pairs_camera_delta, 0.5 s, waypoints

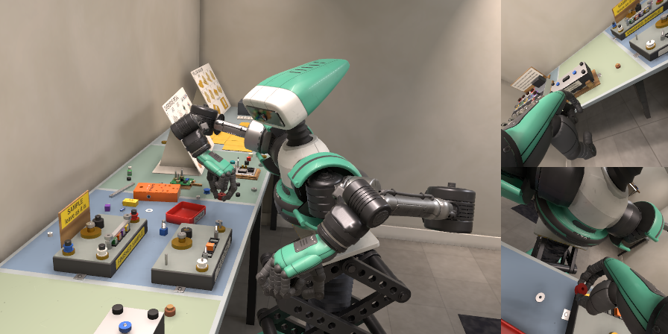R -83 80 1416, -4 94 34, 96 13 -25, 11, tips 15 33 124, 24 60 125, 6 58 125, -10 43 56, -22 41 51. L 69 232 862, -6 95 32, 100 5 4, 23, tips 16 -20 107, 17 -73 108, 6 -43 74, -10 -40 66, -22 -39 60. Base. Camera 663, 5 -94 -33

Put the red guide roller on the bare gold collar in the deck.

R: position x=+0 y=+40 z=-53 rotation rx=-0.6 ry=-6.8 rz=-2.1 grip=-11 thumb thumb_x=+2 thumb_y=+13 thumb_z=-4 index index_x=-1 index_y=-7 index_z=-2 middle middle_x=+0 middle_y=-5 middle_z=-2 ring ring_x=+0 ring_y=+0 ring_z=+0 little little_x=+1 little_y=-1 little_z=+1 | L: position x=+0 y=+0 z=+0 rotation rx=+0.1 ry=+0.0 rz=+0.0 grip=-1 thumb thumb_x=-1 thumb_y=+0 thumb_z=+0 index index_x=+0 index_y=+0 index_z=+0 middle middle_x=+0 middle_y=+0 middle_z=+0 ring ring_x=+0 ring_y=+0 ring_z=+0 little little_x=+0 little_y=+0 little_z=+0 | base forward=+0 left=+0 turn_left=+0.0
